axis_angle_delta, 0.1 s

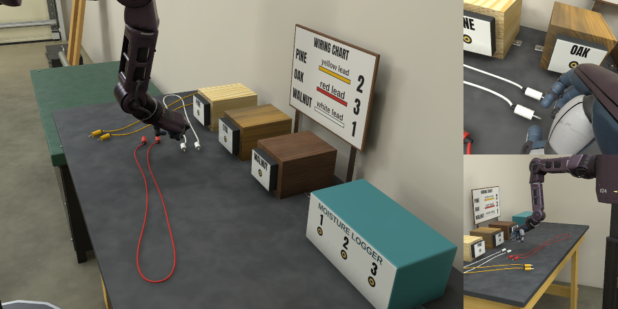R 269 -495 59, 44 14 -89, 30 -95 0, 14, tips 14 21 90, 14 58 91, 5 37 62, -8 34 56, -18 33 50. Base. Camera -826 -738 586, 88 6 -46, 8 -100 2

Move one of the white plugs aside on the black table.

position: 0.0 0.0 -0.1; gripper: 1.4; thumb: 0.0 0.0 0.0; index: 0.0 0.0 0.0; middle: 0.0 0.0 0.0; ring: 0.0 0.0 0.0; little: 0.0 0.0 0.0
base: 0.0 0.0 0.0
